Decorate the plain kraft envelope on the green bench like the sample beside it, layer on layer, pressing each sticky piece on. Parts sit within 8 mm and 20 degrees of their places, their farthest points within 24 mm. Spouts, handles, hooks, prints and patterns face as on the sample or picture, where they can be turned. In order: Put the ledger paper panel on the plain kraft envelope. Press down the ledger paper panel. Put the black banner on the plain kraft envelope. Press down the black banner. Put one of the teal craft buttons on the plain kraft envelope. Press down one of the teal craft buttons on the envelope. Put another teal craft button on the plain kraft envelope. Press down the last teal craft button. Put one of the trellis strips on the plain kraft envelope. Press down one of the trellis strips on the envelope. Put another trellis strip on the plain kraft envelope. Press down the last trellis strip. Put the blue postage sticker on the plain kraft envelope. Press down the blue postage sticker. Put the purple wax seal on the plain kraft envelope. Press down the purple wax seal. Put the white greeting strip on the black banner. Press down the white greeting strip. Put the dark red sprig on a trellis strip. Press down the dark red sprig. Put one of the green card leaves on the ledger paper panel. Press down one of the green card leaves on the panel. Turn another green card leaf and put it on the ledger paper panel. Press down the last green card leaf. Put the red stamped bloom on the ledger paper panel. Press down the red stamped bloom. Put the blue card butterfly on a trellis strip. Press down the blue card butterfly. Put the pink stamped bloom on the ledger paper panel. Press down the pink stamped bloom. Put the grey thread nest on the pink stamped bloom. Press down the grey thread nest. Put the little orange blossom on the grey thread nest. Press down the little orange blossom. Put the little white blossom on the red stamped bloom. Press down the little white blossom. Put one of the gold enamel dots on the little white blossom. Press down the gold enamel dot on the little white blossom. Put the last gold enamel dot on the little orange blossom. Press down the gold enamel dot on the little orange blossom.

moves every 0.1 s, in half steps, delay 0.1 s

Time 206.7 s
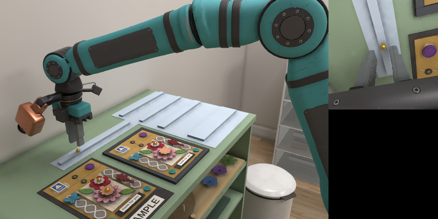C525 R431617445500600500583500444023

R502526499
R500520500
hold
hold
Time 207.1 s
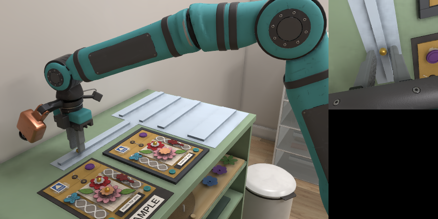C525 R431622445500600500583500444023

hold
hold
R503498500500500500485
hold
hold
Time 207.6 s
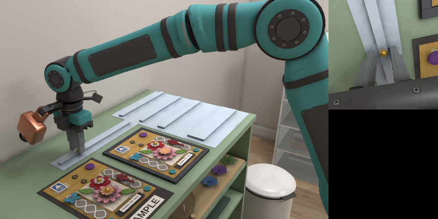C525 R431623445500600500583500444023

hold
R502496499
R502490499500500500497
R504480499
R519470499
R538462497
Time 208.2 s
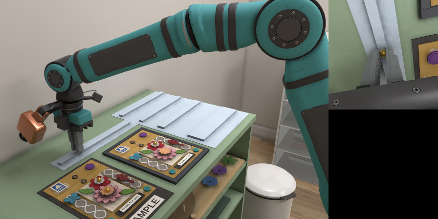C525 R431622445500600500583500444010

R567460493
R592464489
R615472487
R631478485
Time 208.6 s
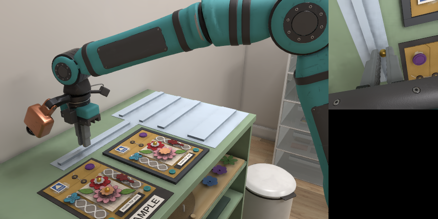C525 R439617444500600500583500444010

R641486485
R647492486
R648496485
R647498483
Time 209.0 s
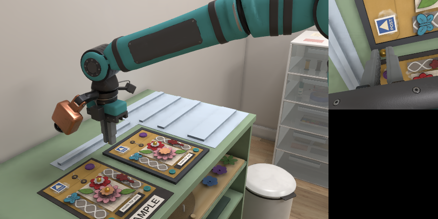C525 R459614442500600500583500444010

R640498484
R629500487
R610502488
R592504489
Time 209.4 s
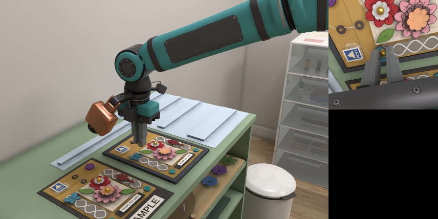C525 R480614440500600500583500444010

R571506492
R554508495
R536506495
R522506496
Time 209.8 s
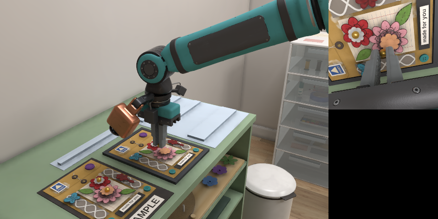C525 R492616438500600500583500444010

hold
R506500498
hold
hold
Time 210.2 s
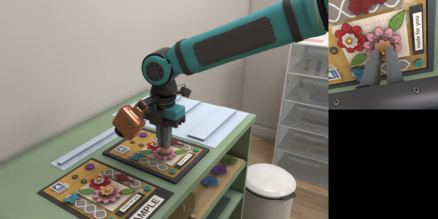C525 R495616438500600500583500444010

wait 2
R502504499
R502510499
R502514499
R503512500
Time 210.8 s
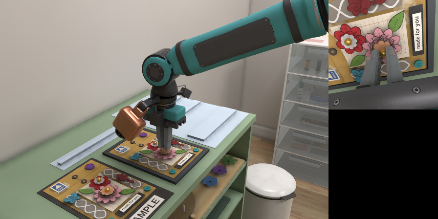C525 R495617438500600500583499444010

R501508502
R501504502
R500502500
hold
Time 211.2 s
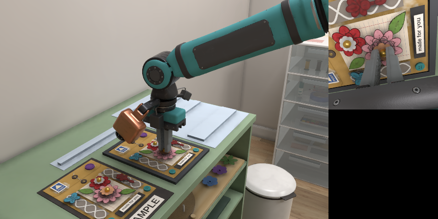C525 R495619438500600500583499444010

hold
R502498499
hold
hold
R502498499500500500505
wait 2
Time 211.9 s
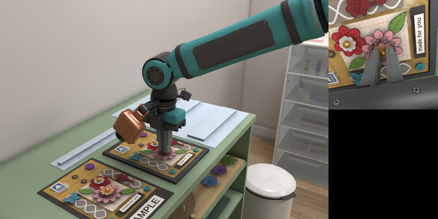C525 R495619438500600500583499444010

hold
R502492499
R502484499
R502480499
R502482499
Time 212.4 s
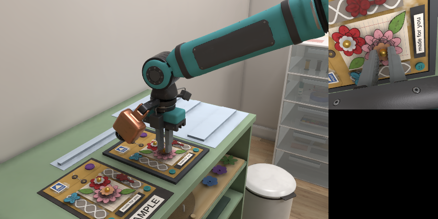C525 R495619438500600500583499444015

hold
hold
hold
hold
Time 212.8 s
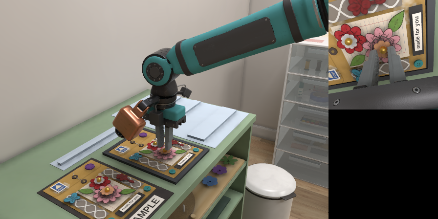C525 R495617438500600500583499444015

R502498499501500502492
hold
hold
R503498500500500500500
R501502502
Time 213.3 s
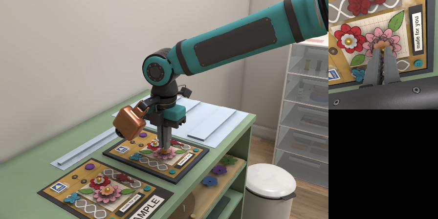C525 R495617438500600500583500444005

R501506502
R500510500
R502510499
R502508499
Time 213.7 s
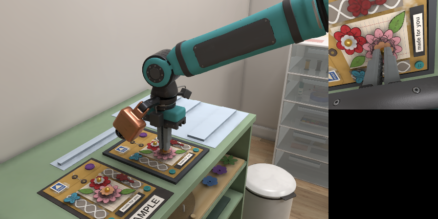C525 R495618438500600500583500444005

hold
hold
R502496499
R502486499
R502484499
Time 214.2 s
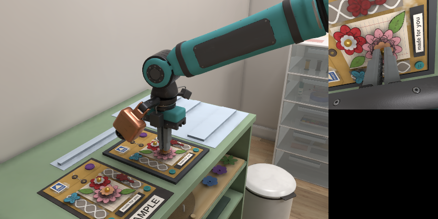C525 R495618438500600500583500444005

hold
hold
hold
hold
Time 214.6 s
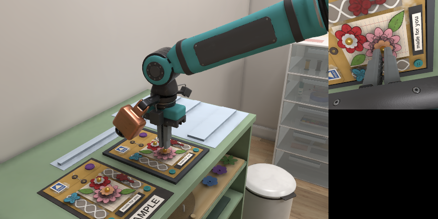C525 R495616438500600500583500444005

R502478503500500500540
R506458508500500500540
R511428524500500500540
R518408541500500500540
R526394565500500500540
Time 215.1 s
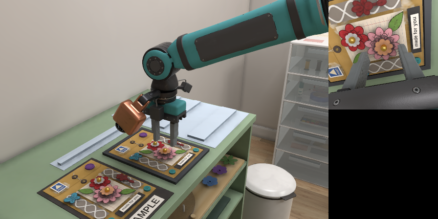C525 R495612439500600500583500444055

R533388582500500500534
R537396590
R537406587
R531426572
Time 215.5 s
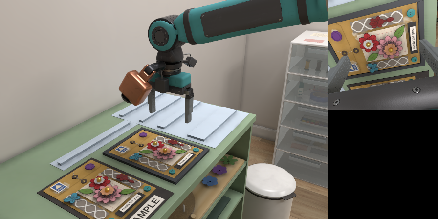C525 R500596450500600499583500444110

R523444555
R515466534
hold
hold
